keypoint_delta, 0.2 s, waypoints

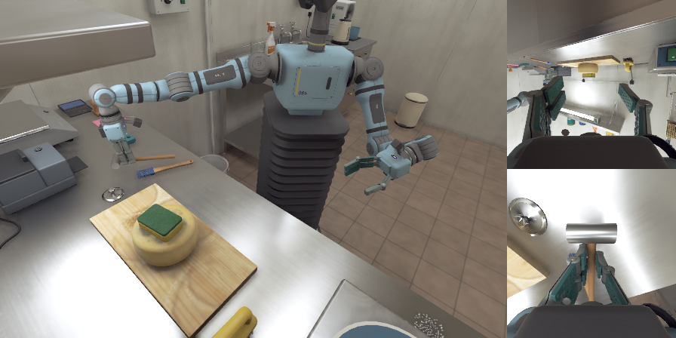R -417 579 762, 10 99 -1, -28 4 96, 13. L 340 498 595, -89 34 -30, 33 0 -95, 90. Camera 639, 3 62 78, 100 -5 0

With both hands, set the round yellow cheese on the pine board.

R523479454499498500510499476 L501501499500499501500499501
